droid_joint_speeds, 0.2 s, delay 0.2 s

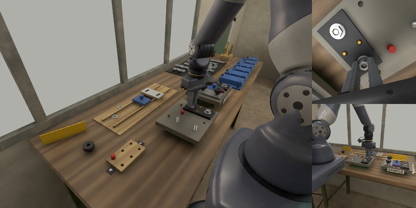R joints 35 39 108 0 32 166, 358 -205 81, 0 0 -100, 36 93 0, 16. Torso joints 535. Base. Camera 157 352 438, 48 -69 -54, -81 -58 2

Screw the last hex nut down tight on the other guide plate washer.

[0.00, -0.01, 0.00, 0.00, 0.00, 0.00, 0.72, 0.001, 0.000, 0.000, 0.00]
